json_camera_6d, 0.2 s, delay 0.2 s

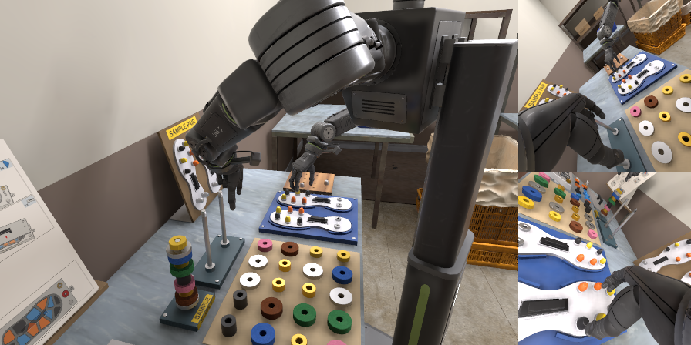R 160 46 1124, 3 91 40, -83 25 -51, 60, tips 12 4 105, 20 75 106, 5 78 105, -8 34 55, -18 33 50. L -53 57 712, 4 92 40, -14 40 -91, 38, tips 13 -5 104, 12 -73 105, 5 -36 63, -9 -33 55, -18 -33 50. Base. Camera 572, -3 -92 -40
{"right": {"position": [0.160, 0.046, 1.124], "rotation": [0.564, 0.316, -0.763, -0.825, 0.252, -0.506], "gripper": 0.060, "thumb": [0.012, 0.004, 0.105], "index": [0.020, 0.075, 0.106], "middle": [0.005, 0.078, 0.105], "ring": [-0.008, 0.034, 0.055], "little": [-0.018, 0.033, 0.050]}, "left": {"position": [-0.053, 0.057, 0.712], "rotation": [0.990, 0.023, -0.142, -0.139, 0.402, -0.905], "gripper": 0.038, "thumb": [0.013, -0.005, 0.104], "index": [0.012, -0.073, 0.105], "middle": [0.005, -0.036, 0.063], "ring": [-0.009, -0.033, 0.055], "little": [-0.018, -0.033, 0.050]}, "base": [0.000, 0.000, 0.000]}

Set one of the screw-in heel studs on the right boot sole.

{"right": {"position": [0.167, 0.014, 1.224], "rotation": [0.563, 0.312, -0.766, -0.826, 0.246, -0.507], "gripper": 0.032, "thumb": [0.012, 0.017, 0.105], "index": [0.020, 0.061, 0.105], "middle": [0.005, 0.059, 0.105], "ring": [-0.008, 0.034, 0.055], "little": [-0.018, 0.033, 0.050]}, "left": {"position": [-0.052, 0.056, 0.713], "rotation": [0.990, 0.023, -0.142, -0.139, 0.401, -0.905], "gripper": 0.037, "thumb": [0.012, -0.004, 0.104], "index": [0.012, -0.074, 0.105], "middle": [0.005, -0.036, 0.063], "ring": [-0.009, -0.033, 0.055], "little": [-0.018, -0.033, 0.050]}, "base": [0.000, 0.000, 0.000]}
